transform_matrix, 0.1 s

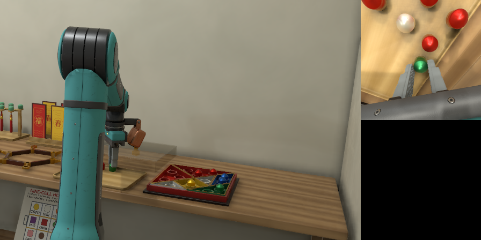R 559 345 36, 0 0 -100, 53 85 0, 25. Camera -536 -620 468, 83 53 -18, 54 -84 7
matrix: -0.848 0.529 0.002 0.559 0.529 0.848 0.004 0.345 0.001 0.005 -1.000 0.036; gripper: 0.025

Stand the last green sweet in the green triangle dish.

matrix: -0.848 0.529 0.001 0.559 0.529 0.848 0.003 0.346 0.001 0.003 -1.000 0.036; gripper: 0.022
